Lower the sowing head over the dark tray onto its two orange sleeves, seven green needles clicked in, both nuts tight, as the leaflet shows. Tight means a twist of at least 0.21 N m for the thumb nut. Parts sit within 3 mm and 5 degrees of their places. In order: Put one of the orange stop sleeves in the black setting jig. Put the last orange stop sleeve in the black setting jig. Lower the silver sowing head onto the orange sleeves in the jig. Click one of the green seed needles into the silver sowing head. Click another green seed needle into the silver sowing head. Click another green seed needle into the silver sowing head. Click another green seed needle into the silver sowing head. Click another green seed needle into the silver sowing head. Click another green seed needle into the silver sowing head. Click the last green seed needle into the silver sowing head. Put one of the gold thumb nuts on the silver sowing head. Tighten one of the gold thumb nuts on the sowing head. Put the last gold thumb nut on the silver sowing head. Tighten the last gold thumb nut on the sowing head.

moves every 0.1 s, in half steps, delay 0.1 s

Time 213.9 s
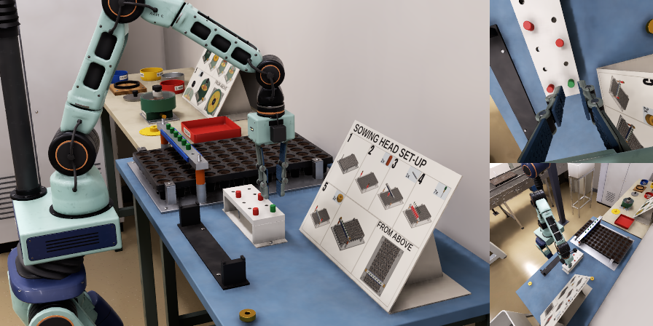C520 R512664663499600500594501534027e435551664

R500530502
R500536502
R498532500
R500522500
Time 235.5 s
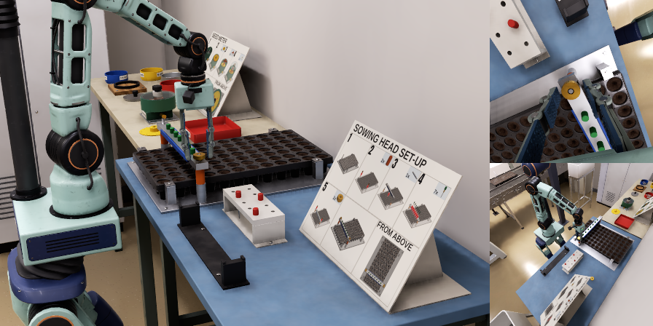C520 R466657718501600500406501466044e407544668

R500500500498396500500
R500502500498398500500
R500502500500398500500
R500500498500396500500
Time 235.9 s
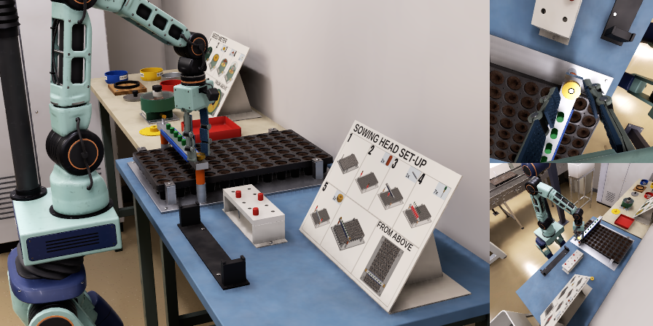C520 R466658718500600501458501409044e407544668

R500498500498396500500
R500500500498398500500
R500500500500398500500
R500500500500398500500
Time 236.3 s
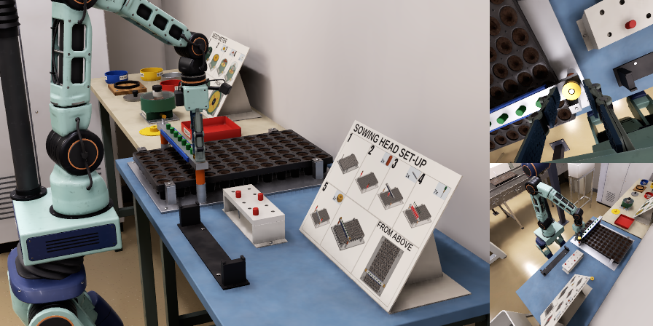C520 R466657718500600501535501406044e407544668

R500500500498396500500
R500500500498396500500
R500500500498394500500
R500500500498394500500
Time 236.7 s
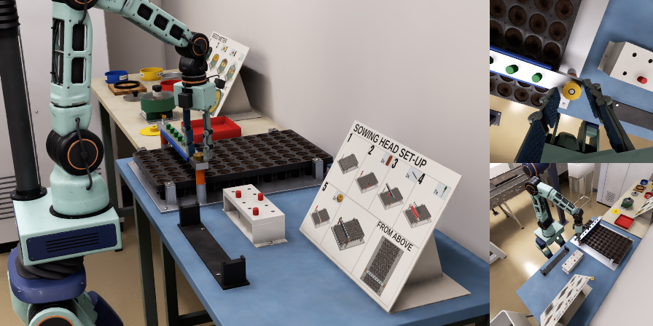C520 R466657718499600500592501460044e407544668

R500500500500398500500
R500500500500396500500
R500500500498396500500
R500500500498398500500
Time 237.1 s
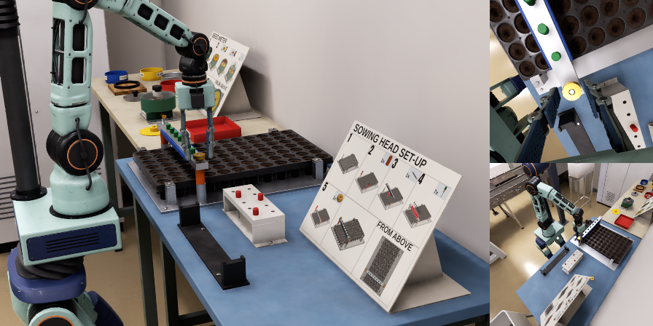C520 R466657718499600500593501537044e408544668

R500500500498396500500
R500500500500396500500
R500500500500398500500
R500500500498396500500
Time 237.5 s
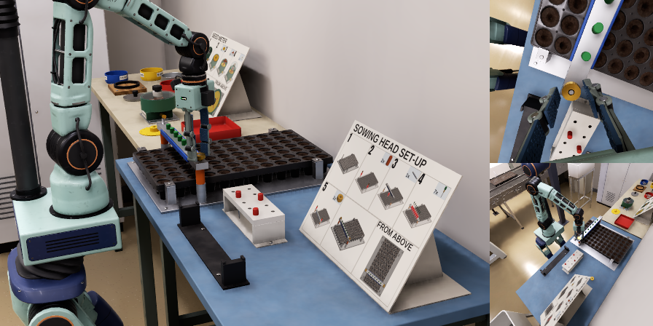C520 R466657718499600499539501592044e408544668

R500500500498400500500
R500500500500414500500
R500500498500432500500
R500500498500464500500
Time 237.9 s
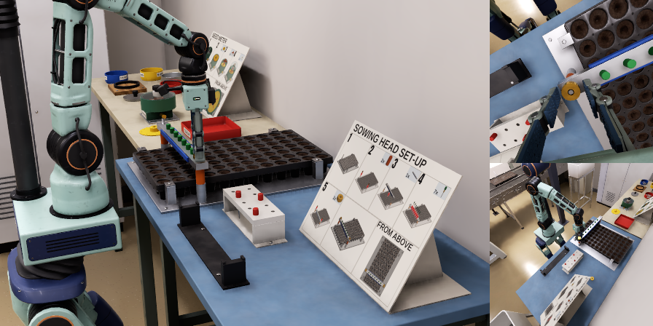C520 R466657718500600499480501598044e407544668

R500500500500490500500
hold
hold
R500500500500500500460
R500500500500500500460
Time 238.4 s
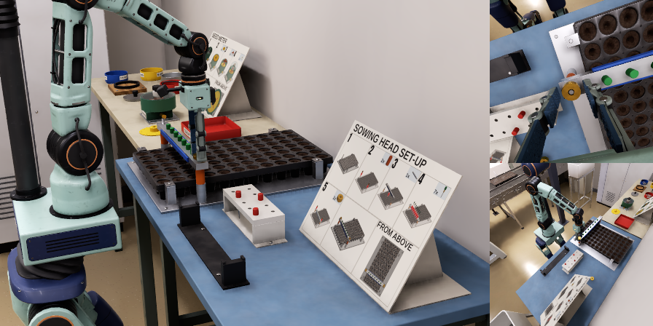C520 R466657718500600499470501595044e407544668

R500500500500500500460
R500500500500500500462
hold
hold
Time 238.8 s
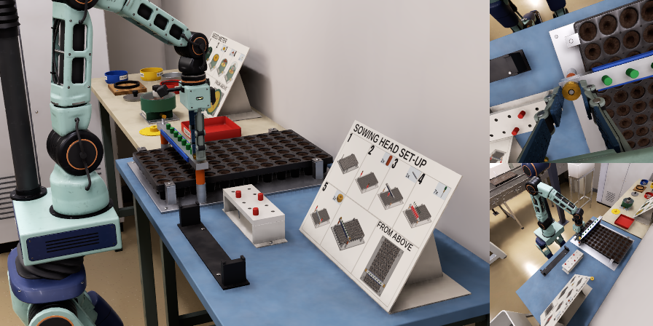C520 R466657718500600499470501595030e407544668

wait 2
R500500500500526500500
R500500500500556500500
R500500500500580500500
R500500500502598500500
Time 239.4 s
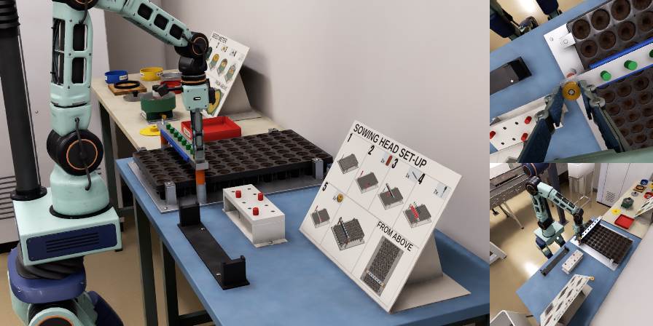C520 R466657718500600499490501599030e407544668

R500500500502604500500
R500500500502604500500
R500500500502604498500
R500500500502604498500
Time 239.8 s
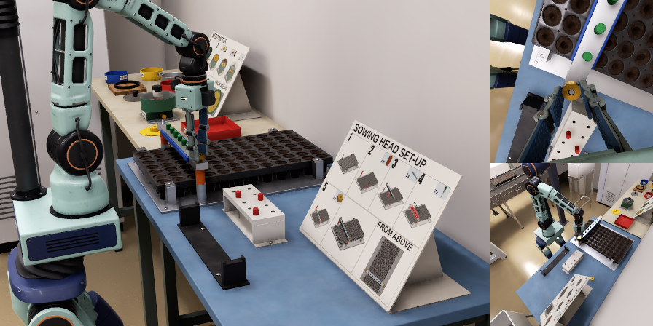C520 R466658718499600499570501572030e408544668

R500500500502604500500
R500500500502606500500
R500500500500604500500
R498500500500606500500
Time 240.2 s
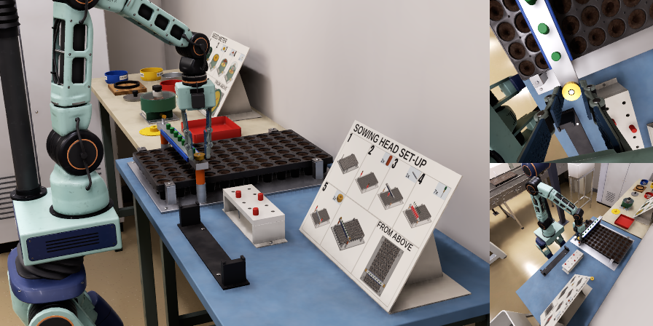C520 R466658718499600500600501500030e408544668

R498500500502604500500
R498500500502604500500
R498500500502604500500
R498500500502604500500
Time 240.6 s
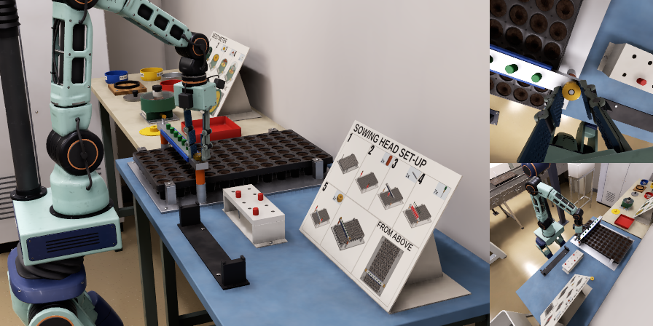C520 R466658718500600500576500435030e407544668

R498500500502604500500
R498500500502604502500
R498500502502606502500
R498500502502606500500
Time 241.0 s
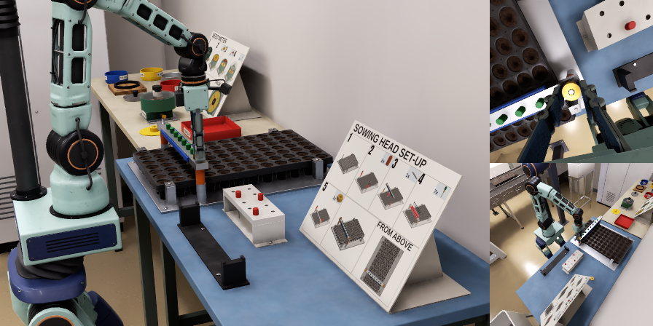C520 R466658718500600500507500400030e407544668

R498500502502606500500
R498500502504606500500
R498500502504604498500
R498500502502600498500
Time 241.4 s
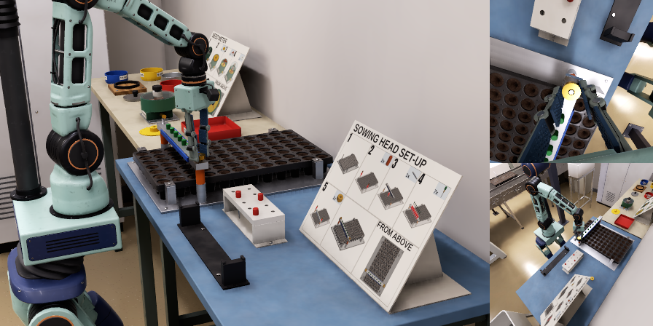C520 R466658717500600500425500433030e407544668

R498500502502586500500
R500500502502566500500
R500500502502538500500
hold
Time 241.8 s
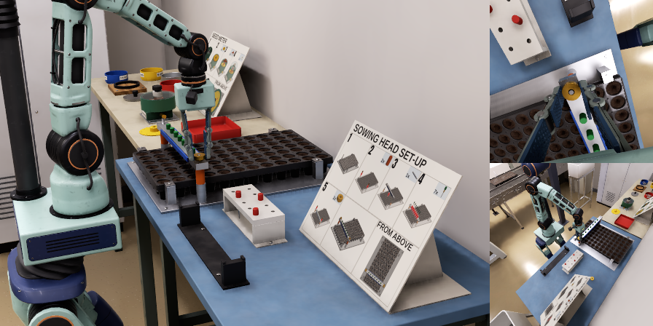C520 R466658717500600500402500482030e407544668

hold
R500500502500500500514
hold
hold
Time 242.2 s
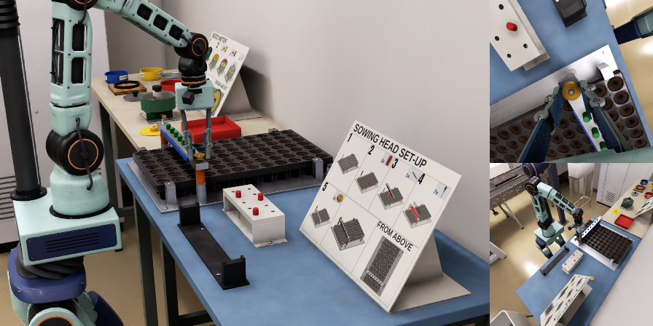C520 R466658717500600500401500488030e407544668

hold
R500500500500496498500
R500500500500474498500
R500500500500446500500
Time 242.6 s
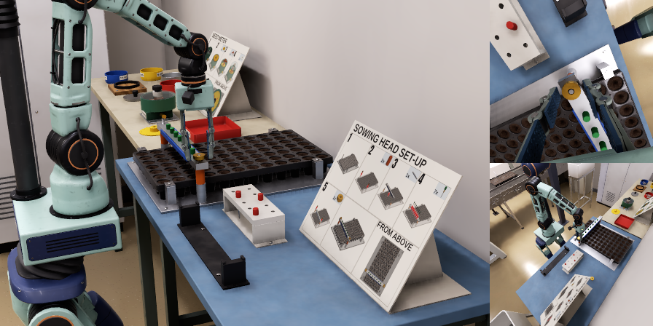C520 R466658718501600500401501487044e407544668

R500500500500420502500
R500500500498406500500
R500500500498398500500
R498500500500396500500
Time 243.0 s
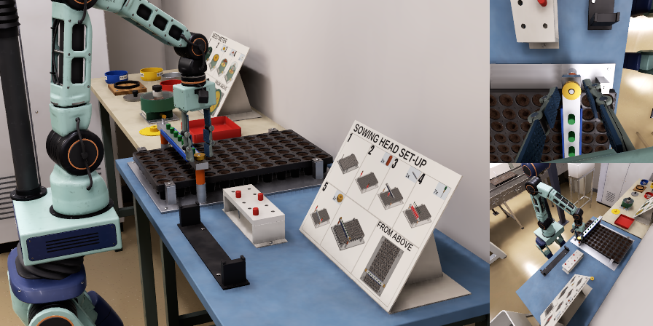C520 R466658718501600500423501436044e407544668

R500500500500394500500
R500500500498398500500
R500500500498396500500
R500500500498396500500
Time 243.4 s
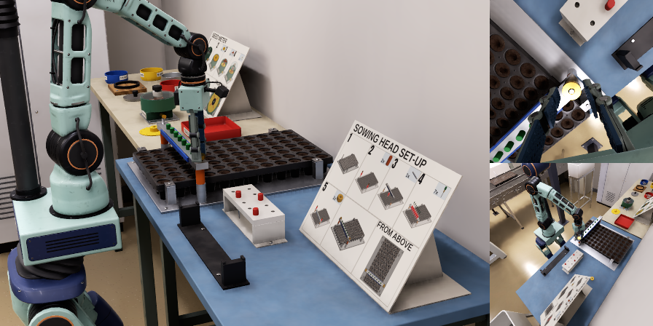C520 R466658718500600501502501400044e407544668

R500500500498398500500
R500500500500396500500
R500500500500396500500
R500500500498396500500
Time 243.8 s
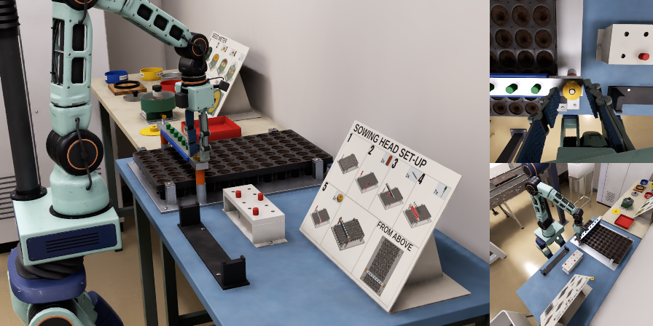C520 R466658718499600501572501431044e407544668

R500500500498394500500
R500500500498398500500
R500500500498398500500
R500500500500396500500
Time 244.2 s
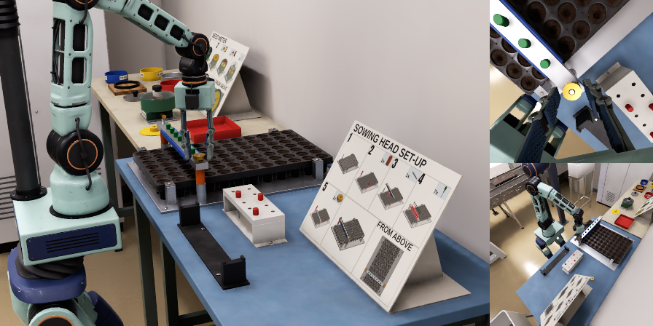C520 R466658718499600500600501494044e408544668

R500500500500396500500
R500500500498396500500
R500500500498394500500
R500500498500398500500
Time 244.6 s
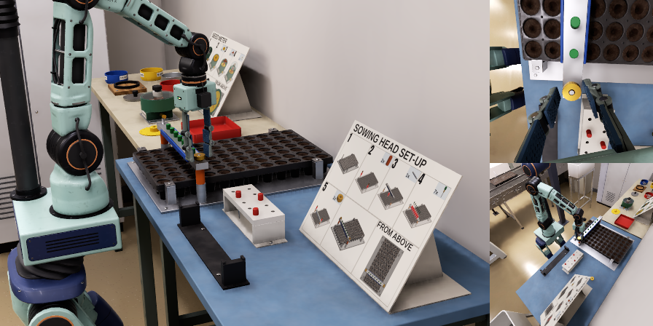C520 R466658718499600499567501574044e408544668

R500500498500394500500
R500500500498398500500
R500500500498414500500
R500500500500432500500
